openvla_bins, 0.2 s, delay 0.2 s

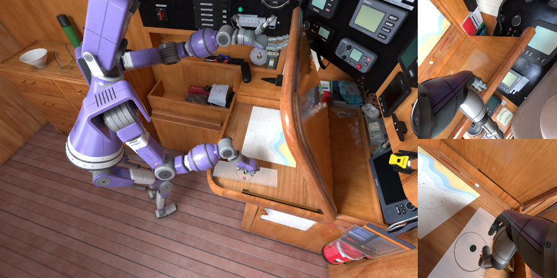R 194 165 1018, 7 62 78, 97 13 -19, 16, tips 17 25 106, 17 69 107, 6 43 74, -10 40 66. L 276 -427 780, 66 -5 -75, -71 -37 -60, 96, tips 15 12 123, 21 -102 125, 4 -106 125, -13 -107 121. Camera 958, -6 -62 -78

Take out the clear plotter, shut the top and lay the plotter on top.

128 128 131 128 128 128 42 128 128 128 128 128 128 128 128 128 128 128 128 128 128 129 128 128 129 228 128 128 128 128 129 129 128 128 128 128 128 128
